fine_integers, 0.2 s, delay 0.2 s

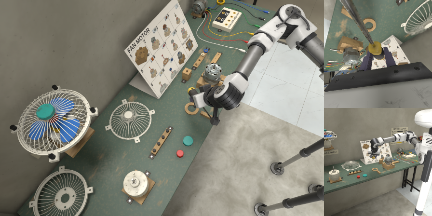R 731 150 176, 54 -26 -80, 56 83 10, 33. Base. Camera 563 596 913, 31 -39 -87, -84 -53 -6
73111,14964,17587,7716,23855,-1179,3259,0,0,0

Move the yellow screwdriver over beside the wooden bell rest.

72905,16264,16511,15148,23255,-105,44,0,22,1
